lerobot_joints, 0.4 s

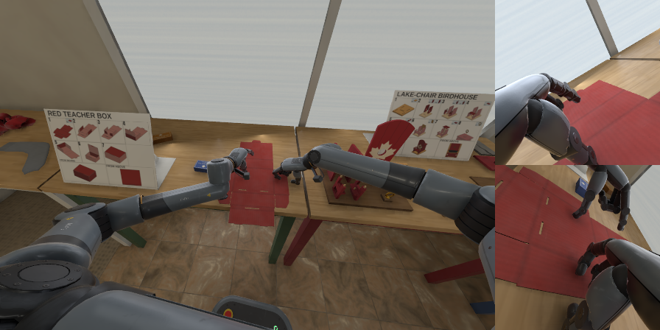R joints 68 50 -80 88 104 -37 -35, 609 -58 1, 3 5 -100, 27 96 5, 25, tips 17 18 108, 26 74 109, 6 44 74, -13 40 66. L joints 29 51 -55 103 -8 -40 86, 641 121 36, 40 -22 -89, -91 3 -42, 64, tips 16 10 121, 28 -99 125, 6 -44 75, -13 -40 67. Torso joints 608. Base. Head 11 46. Camera 127 16 565, 68 14 -72, 20 -98 0
{"right_j1.pos": 67.7, "right_j2.pos": 49.7, "right_j3.pos": -80.0, "right_j4.pos": 88.0, "right_j5.pos": 103.9, "right_j6.pos": -37.3, "right_j7.pos": -35.3, "right_grip.pos": 26, "right_thumb_x.pos": 16.9, "right_thumb_y.pos": 17.5, "right_thumb_z.pos": 108.1, "right_index_x.pos": 26.5, "right_index_y.pos": 74.4, "right_index_z.pos": 109.2, "right_middle_x.pos": 5.6, "right_middle_y.pos": 43.9, "right_middle_z.pos": 73.5, "right_ring_x.pos": -13.1, "right_ring_y.pos": 39.7, "right_ring_z.pos": 65.7, "left_j1.pos": 29.0, "left_j2.pos": 50.6, "left_j3.pos": -55.4, "left_j4.pos": 103.1, "left_j5.pos": -7.6, "left_j6.pos": -40.1, "left_j7.pos": 86.2, "left_grip.pos": 67, "left_thumb_x.pos": 16.2, "left_thumb_y.pos": 9.7, "left_thumb_z.pos": 121.1, "left_index_x.pos": 28.3, "left_index_y.pos": -98.5, "left_index_z.pos": 125.2, "left_middle_x.pos": 5.6, "left_middle_y.pos": -43.8, "left_middle_z.pos": 75.1, "left_ring_x.pos": -13.1, "left_ring_y.pos": -40.1, "left_ring_z.pos": 66.8, "t1.pos": 608.4, "forward.pos": 0.0, "left.pos": 0.0, "turn_left.pos": 0.0, "pan.pos": 11.5, "tilt.pos": 45.8}

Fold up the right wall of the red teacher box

{"right_j1.pos": 69.3, "right_j2.pos": 47.5, "right_j3.pos": -82.3, "right_j4.pos": 87.3, "right_j5.pos": 103.4, "right_j6.pos": -35.6, "right_j7.pos": -33.0, "right_grip.pos": 32, "right_thumb_x.pos": 17.3, "right_thumb_y.pos": 13.0, "right_thumb_z.pos": 107.6, "right_index_x.pos": 26.6, "right_index_y.pos": 79.3, "right_index_z.pos": 108.7, "right_middle_x.pos": 5.6, "right_middle_y.pos": 43.9, "right_middle_z.pos": 75.4, "right_ring_x.pos": -13.1, "right_ring_y.pos": 40.2, "right_ring_z.pos": 67.0, "left_j1.pos": 28.4, "left_j2.pos": 50.0, "left_j3.pos": -55.2, "left_j4.pos": 102.2, "left_j5.pos": -9.1, "left_j6.pos": -39.5, "left_j7.pos": 86.8, "left_grip.pos": 69, "left_thumb_x.pos": 16.7, "left_thumb_y.pos": 11.6, "left_thumb_z.pos": 120.5, "left_index_x.pos": 28.1, "left_index_y.pos": -98.6, "left_index_z.pos": 125.2, "left_middle_x.pos": 5.6, "left_middle_y.pos": -43.9, "left_middle_z.pos": 75.2, "left_ring_x.pos": -13.2, "left_ring_y.pos": -40.1, "left_ring_z.pos": 66.3, "t1.pos": 606.4, "forward.pos": 0.0, "left.pos": 0.0, "turn_left.pos": 0.0, "pan.pos": 11.5, "tilt.pos": 45.8}
